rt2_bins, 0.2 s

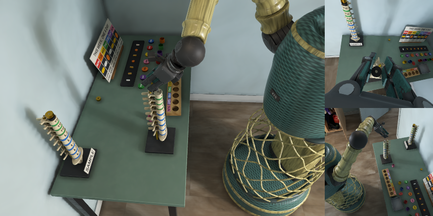R 697 -87 438, 47 -44 -77, -68 -73 0, 26. Base. Camera 800 554 1063, -13 -63 -77, -96 28 -7

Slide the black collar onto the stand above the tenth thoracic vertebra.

0 120 117 129 128 128 129 215 128 128 128
